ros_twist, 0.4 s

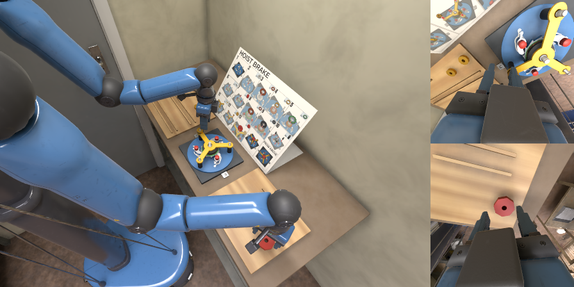R 433 -432 67, 0 0 -100, 39 -92 0, 60. L 487 34 91, -7 0 -100, -68 -73 4, 34. Base. Camera 210 -525 790, 30 52 -80, 86 -51 -1

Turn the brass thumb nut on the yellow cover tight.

right_twist: {linear: {x: 0.000, y: 0.000, z: 0.000}, angular: {x: 0.00, y: 0.00, z: 0.00}}
right_gripper: {position: 0.060}
left_twist: {linear: {x: -0.100, y: 0.030, z: 0.004}, angular: {x: -0.02, y: -0.33, z: 0.00}}
left_gripper: {position: 0.034}
cmd_vel: {linear: {x: 0.002, y: -0.002}, angular: {z: -0.005}}
